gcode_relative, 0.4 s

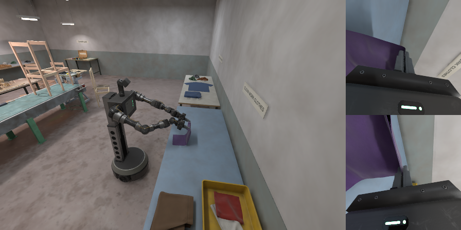R 874 -133 226, 92 2 -38, 38 1 92, 2. L 871 20 226, 92 -9 -38, 38 1 92, 2. Base. Camera 902 -1484 1180, -13 85 -50, 99 17 2

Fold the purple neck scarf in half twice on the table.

T1 G91 G1 X1.8 Y-3.2 Z-27.7 A0.0 B1.7 C2.5 S0.0
T2 G91 G1 X-4.1 Y-3.7 Z-27.7 A0.0 B1.4 C2.6 S0.0
